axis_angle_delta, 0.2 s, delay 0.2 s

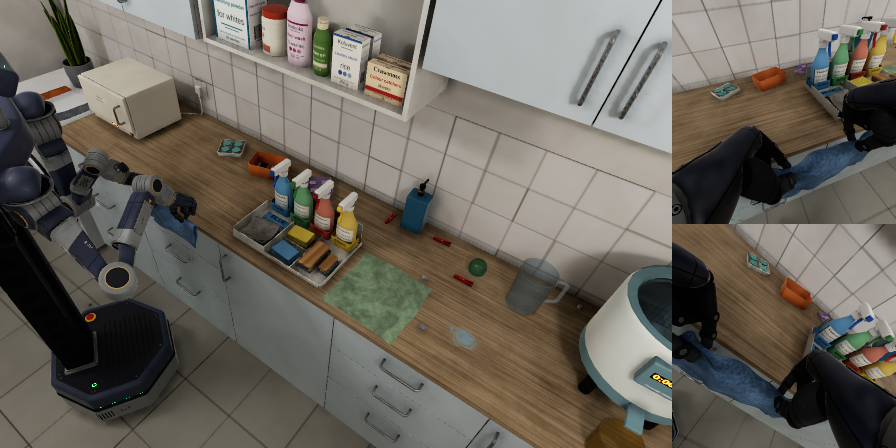R 442 -123 133, -7 -4 -100, 86 50 -8, 0, tips 15 38 123, 16 55 124, 7 45 62, -10 43 56, -22 42 51. L 367 -11 136, 18 -45 -88, -86 -51 9, 0, tips 18 -37 124, 17 -56 125, 7 -45 63, -10 -43 56, -22 -42 51. Base. Camera 422 -1304 1197, 34 63 -70, 91 -41 7

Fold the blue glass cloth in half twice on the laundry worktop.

right position: 0.0 0.1 -4.7; rotation: -0.53 0.85 0.01 3.9; gripper: 0.0; thumb: 0.2 0.9 -0.3; index: 0.1 -0.8 -0.3; middle: 0.0 0.0 0.0; ring: 0.0 0.0 0.0; little: 0.0 0.0 0.0
left position: 0.1 0.0 -4.7; rotation: -0.53 0.85 0.00 3.9; thumb: -0.1 -1.0 -0.3; index: 0.2 1.2 -0.4; middle: 0.0 0.0 0.0; ring: 0.0 0.0 0.0; little: 0.0 0.0 0.0
base: 0.0 0.0 0.0
